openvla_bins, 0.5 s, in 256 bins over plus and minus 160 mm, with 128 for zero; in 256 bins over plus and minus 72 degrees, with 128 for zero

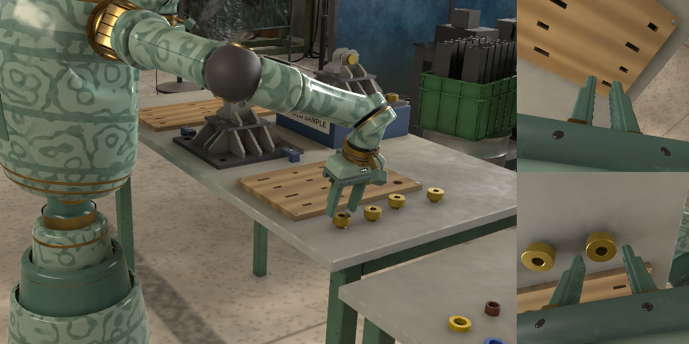R 166 71 1287, -18 82 54, -84 15 -52, 45. L -276 -323 1961, -3 93 36, -66 25 -71, 18. Base. Camera 1376, 2 -94 -35

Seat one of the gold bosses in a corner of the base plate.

128 138 132 128 128 128 104 128 128 128 128 128 128 41 128 128 128
